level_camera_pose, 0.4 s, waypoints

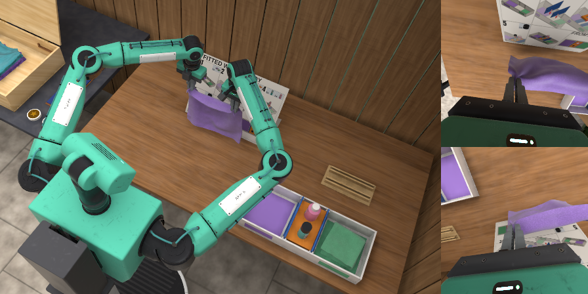R 135 1266 1011, 0 100 -2, -86 1 50, 4. L -39 1268 1116, -2 100 0, 86 1 -50, 4. Base. Camera 1562, 5 84 55, 100 -6 0
R534817503500600498414501550004 L490817529498600500586501450004 B500500500

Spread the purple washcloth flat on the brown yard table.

R536814505501600499411502546000 L491814529499600500589501454000
